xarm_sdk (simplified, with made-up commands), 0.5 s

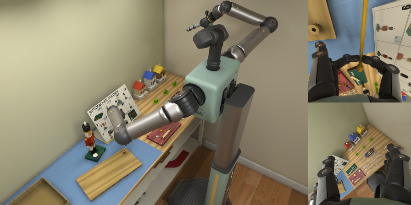R 401 -482 630, 63 -11 -77, -58 -73 -36, 126, tips 0 -75 145, 23 74 147, 0 74 147, -23 74 147. L 571 229 95, 21 -16 -97, 92 -29 25, 3, tips 0 14 128, 23 -88 141, 0 -7 130, -23 -82 143. Base. Camera -367 1024 1366, 48 -60 -64, -80 -60 -4
right.set_servo_cartesian([401.1, -482.1, 629.6, -154.6, -31.8, -52.3])
right.set_gripper_position(850)
right.move_thumb(0.0, -75.3, 145.1)
right.move_index(23.0, 73.6, 146.7)
right.move_middle(0.0, 73.6, 146.7)
right.move_ring(-23.0, 73.6, 146.7)
left.set_servo_cartesian([571.2, 229.3, 95.1, 165.6, 4.9, 71.1])
left.set_gripper_position(21)
left.move_thumb(0.0, 13.9, 128.0)
left.move_index(23.0, -88.2, 140.5)
left.move_middle(0.0, -6.9, 130.5)
left.move_ring(-23.0, -82.1, 143.1)
base.move(0.0, 0.0, 0.0)

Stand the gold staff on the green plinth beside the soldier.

right.set_servo_cartesian([400.9, -481.8, 629.7, -154.6, -31.8, -52.3])
left.set_servo_cartesian([580.8, 257.2, 110.1, 151.2, 18.3, 87.6])
left.set_gripper_position(0)
left.move_thumb(0.0, 11.3, 126.9)
left.move_index(23.0, -91.4, 138.2)
left.move_middle(0.0, -3.0, 128.6)
left.move_ring(-23.0, -81.8, 143.3)
